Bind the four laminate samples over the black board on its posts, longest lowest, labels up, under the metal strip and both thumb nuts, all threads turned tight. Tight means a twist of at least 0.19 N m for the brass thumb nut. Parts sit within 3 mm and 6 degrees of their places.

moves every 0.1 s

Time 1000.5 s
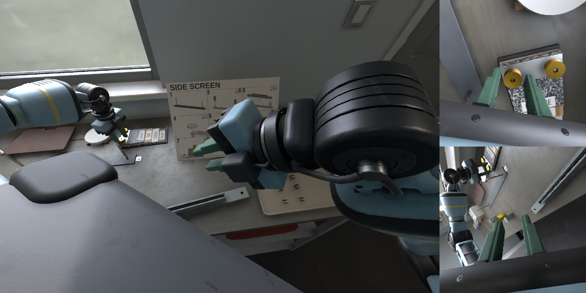C549 R493556293433566534558575468026e585571261 L394629372500600500518500598034e373549302 E529549

L500500500500446500500
L500500500500447500500
L500500500500446499500
L500500500500450499500
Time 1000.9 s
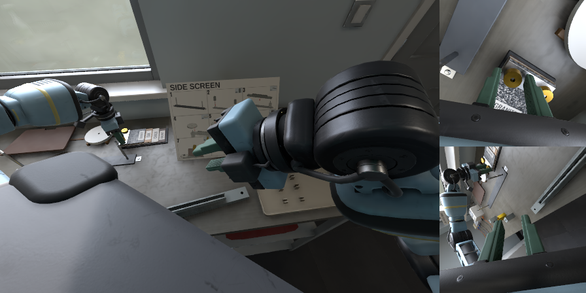C549 R493556293433566534558575468026e585571261 L394629372500600501441499581034e373549302 E529549

L500500500500468500500
hold
hold
L500500500500500500479
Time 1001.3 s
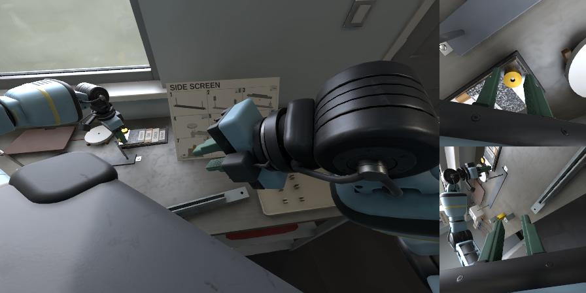C549 R493556293433566534558575468026e585571261 L394629372500600501421499561034e373549302 E529549

hold
hold
hold
L500500500500504500500
